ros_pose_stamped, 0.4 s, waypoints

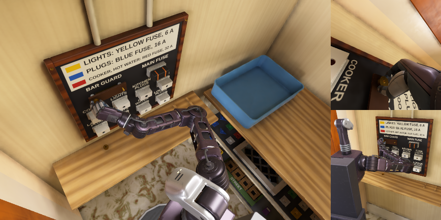R 574 -101 1196, 97 -26 0, 23 88 42, 10, tips 14 24 104, 13 56 105, 6 36 58, -8 34 52, -17 34 47. Base. Camera 95 136 1906, 31 -46 -83, -76 -65 8
pose: {position: {x: 0.5742, y: -0.1010, z: 1.1956}, orientation: {x: 0.240, y: 0.664, z: 0.063, w: 0.705}}
gripper: {position: 0.0096}
thumb: {thumb_x: 0.0140, thumb_y: 0.0241, thumb_z: 0.1040}
index: {index_x: 0.0127, index_y: 0.0563, index_z: 0.1048}
middle: {middle_x: 0.0056, middle_y: 0.0362, middle_z: 0.0576}
ring: {ring_x: -0.0083, ring_y: 0.0336, ring_z: 0.0518}
little: {little_x: -0.0175, little_y: 0.0338, little_z: 0.0467}
base: {forward: 0.0000, left: 0.0000, turn_left: 0.000}

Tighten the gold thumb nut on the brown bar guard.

pose: {position: {x: 0.5747, y: -0.1004, z: 1.1944}, orientation: {x: 0.252, y: 0.662, z: 0.074, w: 0.702}}
gripper: {position: 0.0000}
thumb: {thumb_x: 0.0166, thumb_y: 0.0568, thumb_z: 0.0879}
index: {index_x: 0.0188, index_y: 0.0231, index_z: 0.0882}
middle: {middle_x: 0.0056, middle_y: 0.0362, middle_z: 0.0533}
ring: {ring_x: -0.0082, ring_y: 0.0335, ring_z: 0.0487}
little: {little_x: -0.0177, little_y: 0.0336, little_z: 0.0437}
base: {forward: 0.0001, left: 0.0000, turn_left: 0.000}
